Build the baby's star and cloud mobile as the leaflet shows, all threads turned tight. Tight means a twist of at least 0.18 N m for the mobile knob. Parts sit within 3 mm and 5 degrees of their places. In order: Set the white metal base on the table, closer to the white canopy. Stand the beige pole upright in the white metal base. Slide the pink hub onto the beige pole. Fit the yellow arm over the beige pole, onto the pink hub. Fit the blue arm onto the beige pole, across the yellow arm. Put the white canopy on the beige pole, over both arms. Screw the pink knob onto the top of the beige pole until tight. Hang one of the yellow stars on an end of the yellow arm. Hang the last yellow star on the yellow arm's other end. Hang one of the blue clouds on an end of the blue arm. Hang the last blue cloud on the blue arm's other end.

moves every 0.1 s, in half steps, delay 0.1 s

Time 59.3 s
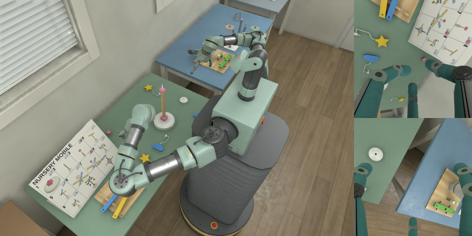C552 R531751562478591536553480582142t500418647i571541647m429541647e613703555 L441739422462591519415474455035t500533647i510494644m472483647e446703345

L540434609511504493500e466446613
L542436610512504492500e474452614
L545442613510504491500
L547446614507506488500
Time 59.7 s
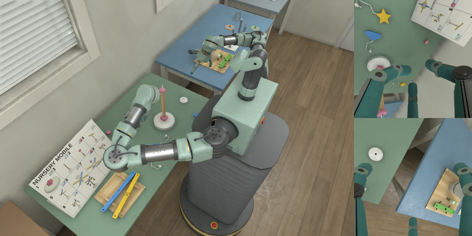C552 R531751562478591536553480582142t500418647i571541647m429541647e613703555 L449727445468591526412481456035t500533647i510494644m472483647e441694365

L547450614500506483500
L547454614494504476500
L546462611483504470500
L546472607478504468500
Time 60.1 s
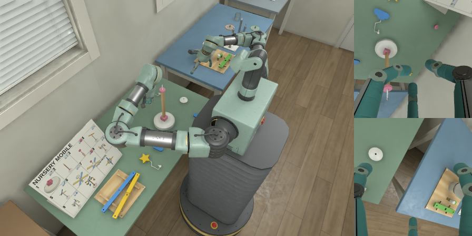C552 R531751562478591536553480582142t500418647i571541647m429541647e613703555 L457720465482596521409492459035t500533647i510494644m472483647e442688388

L543482597471504468500
L540494587469504469500
L537512578470502472500
L534528570473502475500
